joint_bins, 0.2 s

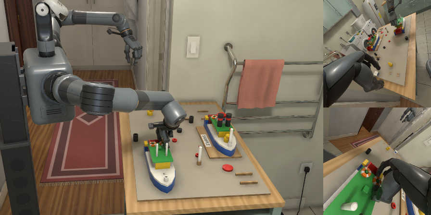R joints 75 102 -88 122 132 -46 -67, 456 -278 956, 5 1 -100, 15 99 2, 14, tips 17 25 108, 26 67 109, 6 44 68, -13 41 60. L joints 112 106 -101 116 132 -61 -36, 499 296 1131, -2 0 -100, -50 87 1, 19, tips 16 -22 124, 26 -71 125, 6 -44 75, -13 -40 66. Torso joints 665. Base. Camera -42 -1426 1711, 35 84 -42, 93 -37 4

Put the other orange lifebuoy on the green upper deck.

128 128 128 128 128 128 128 43 128 127 128 128 129 128 128 128 128 128 128 128 128 128 128 128 128 128 128 52 128 128 128 128 128 128 128 128 128 128 128 128 128 128 128 128
